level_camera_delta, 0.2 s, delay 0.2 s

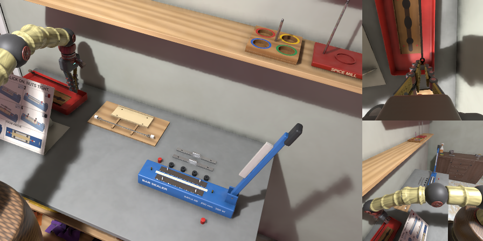R -446 996 1268, 0 100 0, 45 0 89, 11. Base. Camera 1081, 6 68 73, 100 -9 0

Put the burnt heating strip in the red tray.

R503517498500500500490 B500500500
